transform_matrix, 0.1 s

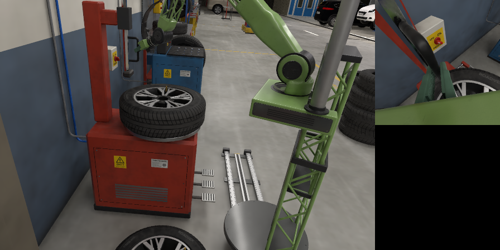R 1004 -109 1154, 86 -10 -50, -12 -99 0, 13. Base. Camera -6 1247 1500, 37 -81 -45, -89 -44 6
matrix: 0.495 -0.116 0.861 1.004 -0.056 -0.993 -0.101 -0.109 0.867 0.002 -0.498 1.154; gripper: 0.013
base: 0.000 0.000 0.000

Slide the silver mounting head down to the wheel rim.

matrix: 0.498 -0.116 0.859 1.004 -0.055 -0.993 -0.102 -0.108 0.865 0.004 -0.501 1.115; gripper: 0.000
